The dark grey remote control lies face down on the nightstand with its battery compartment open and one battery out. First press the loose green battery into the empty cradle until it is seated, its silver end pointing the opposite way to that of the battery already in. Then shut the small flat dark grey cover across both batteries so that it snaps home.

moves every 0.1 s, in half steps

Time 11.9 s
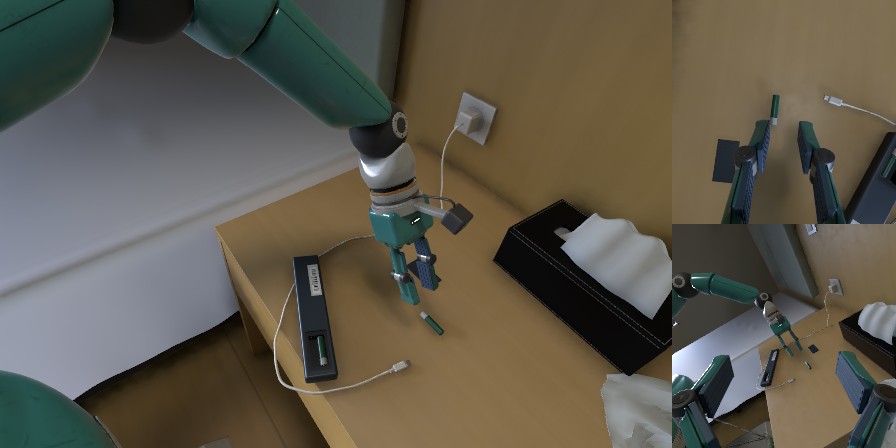C545 R578553254464508593586541530096e540509186 L533614331528588462421499439029e462517332

L539530488516518508500
L526520491508510504500
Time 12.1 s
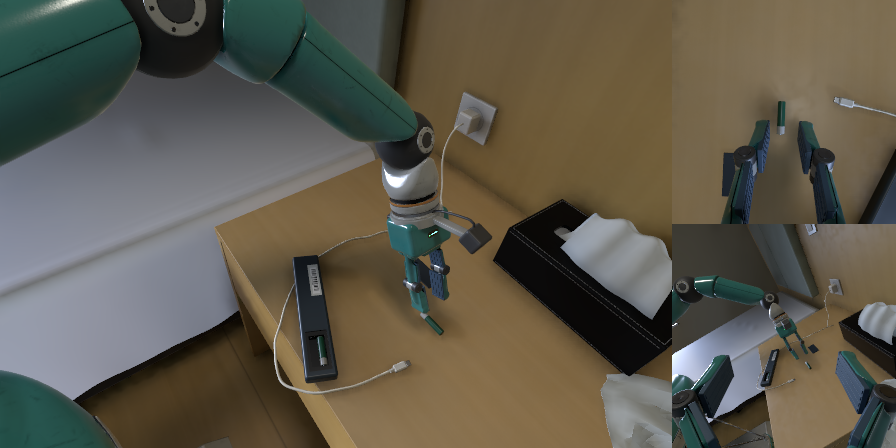C545 R578553254464508593586541530096e540509186 L537617330524590465417500444029e467522329

hold
hold
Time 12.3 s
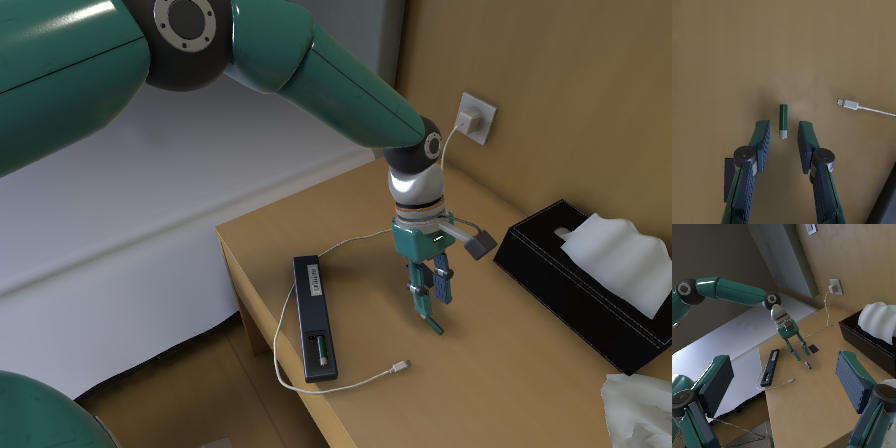C545 R578553254464508593586541530096e540509186 L538618330523591465417500444029e469524328

hold
hold
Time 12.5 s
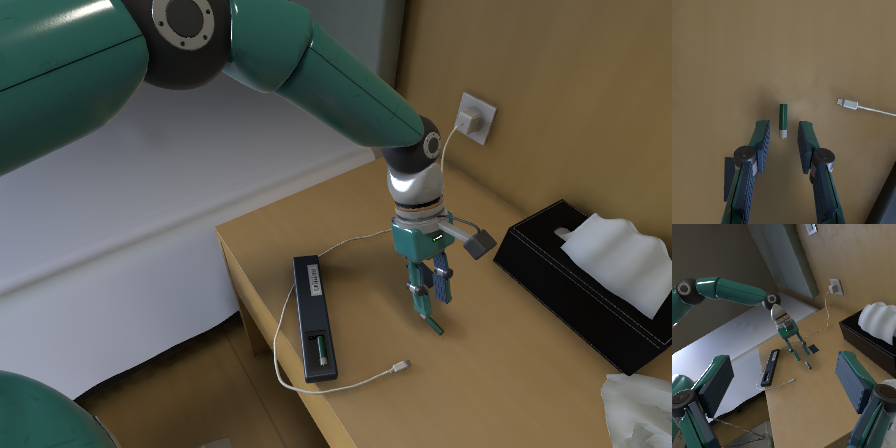C545 R578553254464508593586541530096e540509186 L538618330524591465417500444029e469524328

hold
L500494500
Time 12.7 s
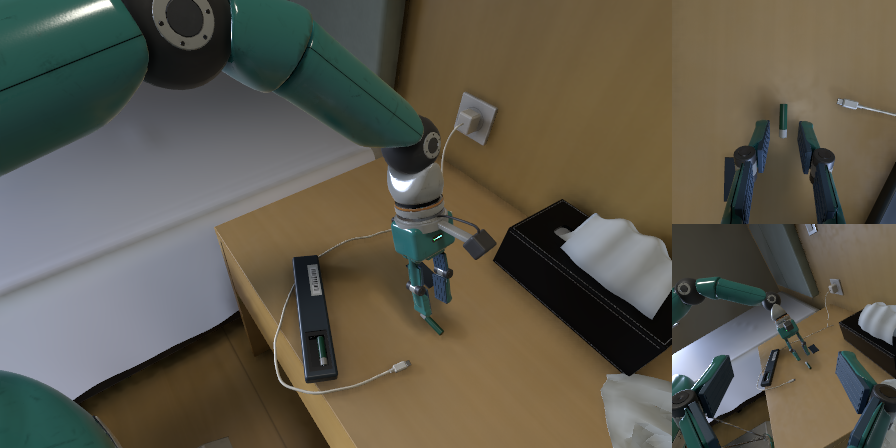C545 R578553254464508593586541530096e540509186 L538618330524591465417500444029e469524328

hold
hold
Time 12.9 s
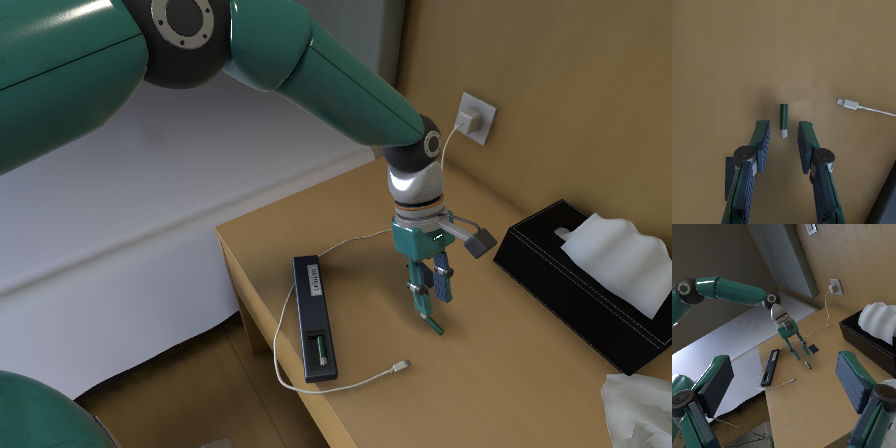C545 R578553254464508593586541530096e540509186 L538617330524591465417500444029e469524328

hold
L504514492501498502500
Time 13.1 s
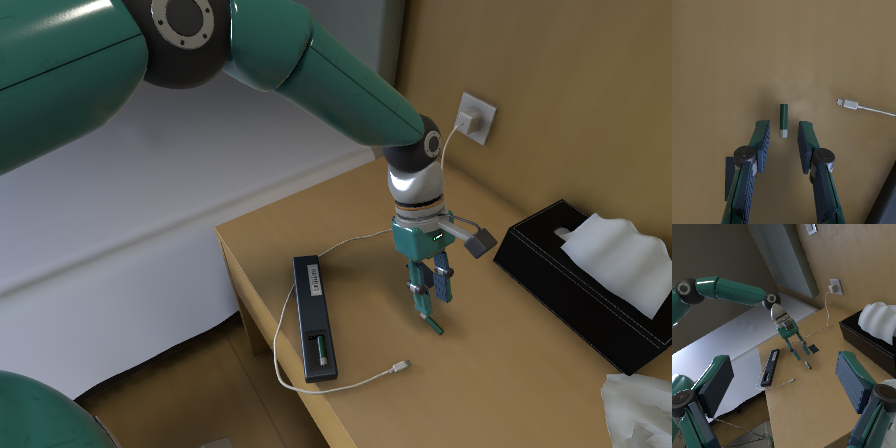C545 R578553254464508593586541530096e540509186 L538618330524591465417500444029e469524328

L508530484
L510534483
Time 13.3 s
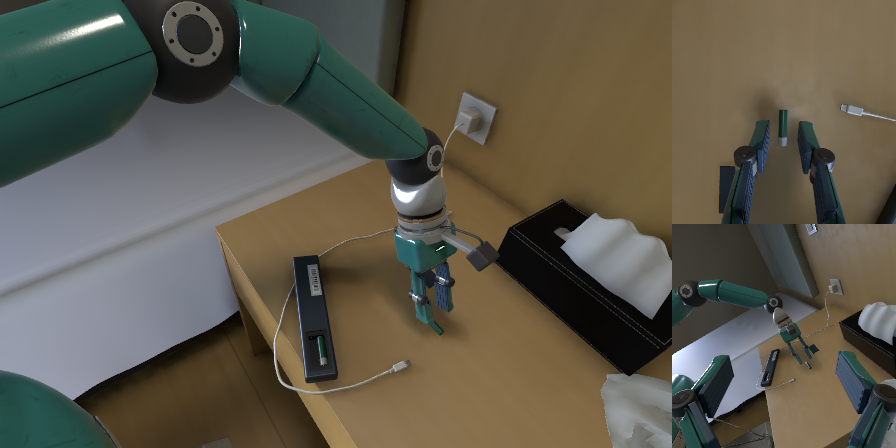C545 R578553254464508593586541530096e540509186 L539622328523591465418499443029e470527327

L509528488
L506522491
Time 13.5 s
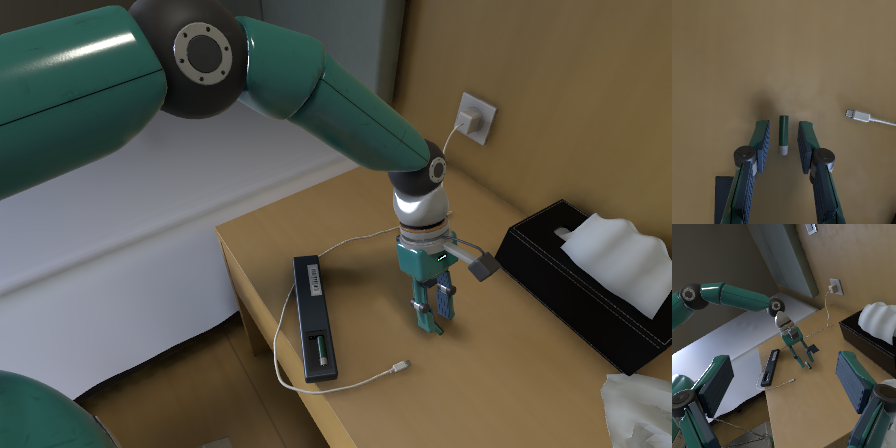C545 R578553254464508593586541530096e540509186 L540625327523591465418499443029e471529326

L502518493
hold
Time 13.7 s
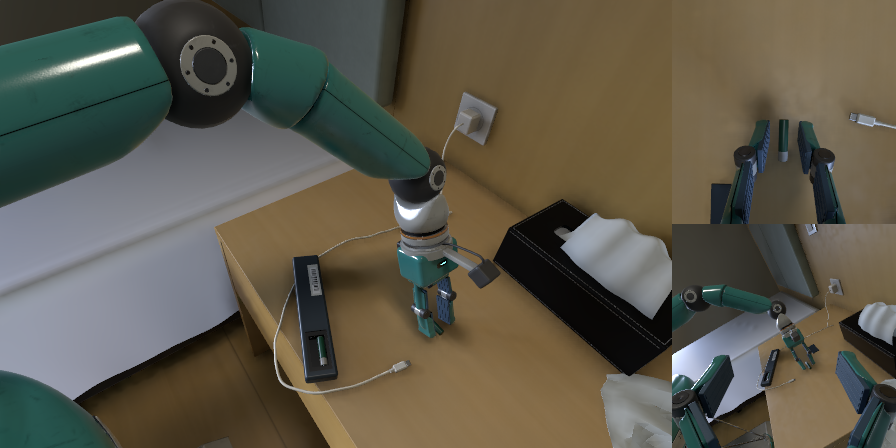C545 R578553254464508593586541530096e540509186 L540627326523591465418499443029e472531326

L499500498
hold
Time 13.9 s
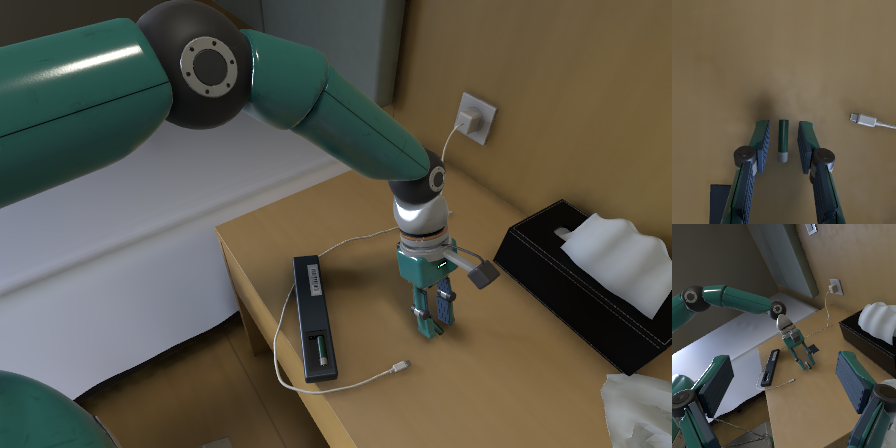C545 R578553254464508593586541530096e540509186 L540627326523591466418500443029e472532326

L500498500500500500478
hold
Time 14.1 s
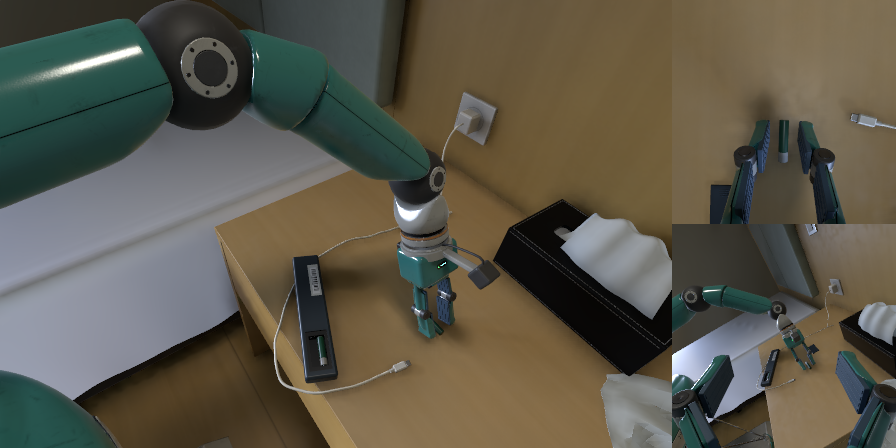C545 R578553254464508593586541530096e540509186 L541627326523591465418500443029e472532326

hold
hold
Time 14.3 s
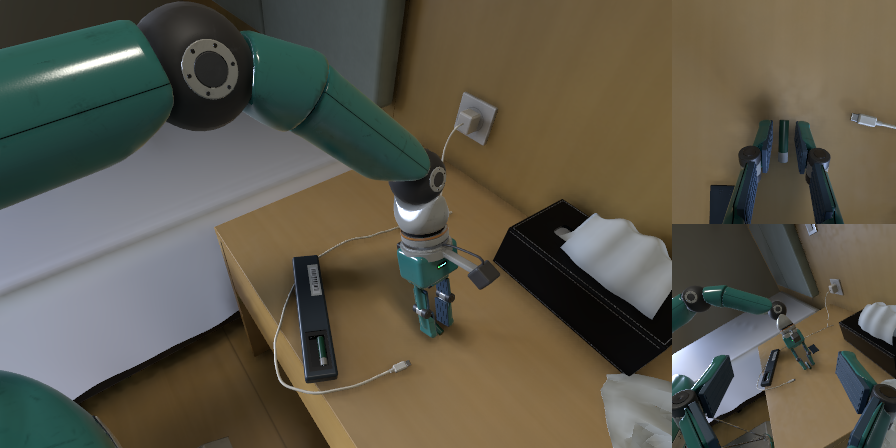C545 R578553254464508593586541530096e540509186 L540627326523591465418499443017e472532326

L499496498
hold
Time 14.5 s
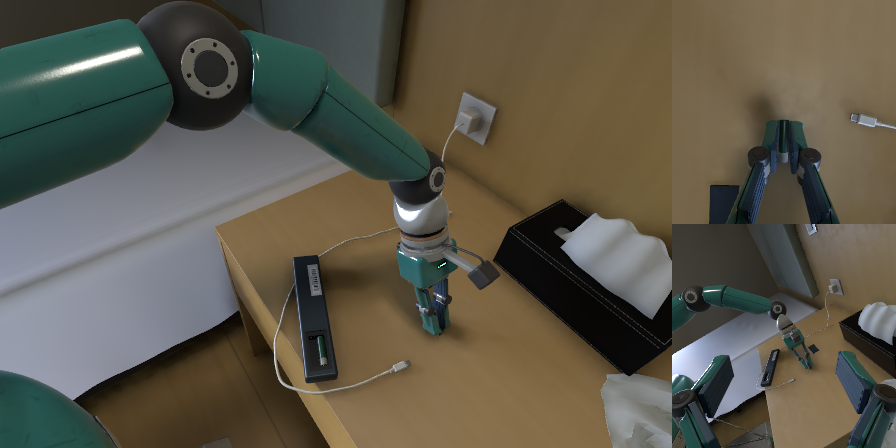C545 R578553254464508593586541530096e540509186 L540627326523591465418499443010e472532326

hold
hold
